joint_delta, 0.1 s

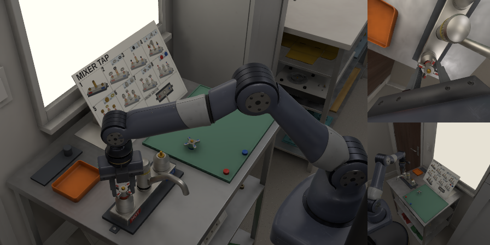R joints -42 52 52 0 76 80, 498 397 966, 1 0 -100, -61 -79 0, 38. Torso joints 496. Base. Camera -145 928 1917, 48 -59 -65, -77 -64 1

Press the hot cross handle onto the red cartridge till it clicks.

R500501498500503499508 B500500500
